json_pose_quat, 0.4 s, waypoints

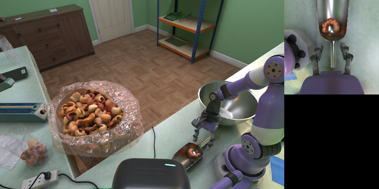R 144 25 789, -20 39 -90, 98 7 -19, 50. Camera -3 397 1388, 62 -40 -68, -58 -81 -6
{"arm": {"position": [0.144, 0.025, 0.789], "rotation": [0.214, -0.677, -0.701, -0.071], "gripper": 0.050}}

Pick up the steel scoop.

{"arm": {"position": [0.144, 0.025, 0.774], "rotation": [0.212, -0.677, -0.702, -0.071], "gripper": 0.010}}
